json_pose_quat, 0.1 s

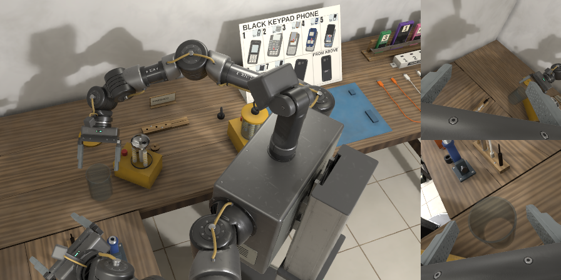R 561 124 118, -40 65 -64, 85 52 -1, 100. L 335 471 413, 90 -16 -40, -8 -97 21, 110. Base. Camera -173 770 1405, 31 -56 -77, -84 -55 7
{"right": {"position": [0.561, 0.124, 0.118], "rotation": [0.370, -0.446, -0.789, -0.205], "gripper": 0.100}, "left": {"position": [0.335, 0.471, 0.413], "rotation": [0.110, 0.836, 0.023, 0.538], "gripper": 0.110}, "base": [0.000, 0.000, 0.000]}

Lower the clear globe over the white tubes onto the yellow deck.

{"right": {"position": [0.557, 0.130, 0.095], "rotation": [0.366, -0.445, -0.791, -0.206]}}
